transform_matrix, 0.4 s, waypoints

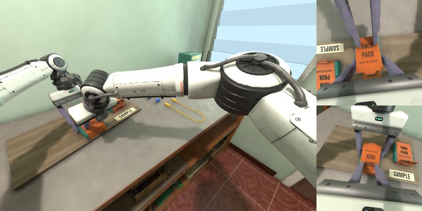R 509 262 67, 37 49 -79, 80 -60 0, 40. L 550 313 31, -16 -21 -96, -80 60 0, 92. Base. Camera 157 -2 388, 83 -2 -56, -2 -100 0
right matrix: 0.472 0.801 0.368 0.509 0.634 -0.599 0.489 0.262 0.613 0.002 -0.790 0.067; gripper: 0.040
left matrix: -0.578 -0.801 -0.156 0.550 -0.773 0.598 -0.211 0.313 0.262 -0.001 -0.965 0.031; gripper: 0.092
base: 0.000 0.000 0.000

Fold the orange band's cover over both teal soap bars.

right matrix: 0.471 0.800 0.371 0.511 0.632 -0.600 0.491 0.263 0.616 0.003 -0.788 0.057
left matrix: -0.576 -0.802 -0.156 0.550 -0.774 0.597 -0.211 0.313 0.262 -0.001 -0.965 0.027; gripper: 0.088
